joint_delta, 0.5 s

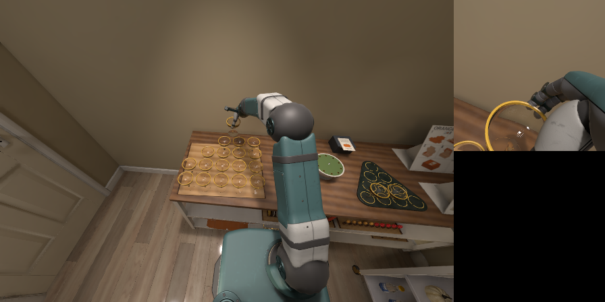R joints -15 41 82 16 29, 731 208 273, 4 31 -95, 99 -13 0, 73, tips 15 3 125, 21 92 125, 3 90 125. Torso joints 671. Base. Camera 16 181 858, 63 6 -77, 10 -100 0

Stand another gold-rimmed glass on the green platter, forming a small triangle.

R608511484506498485t501519500i499486500m500494499
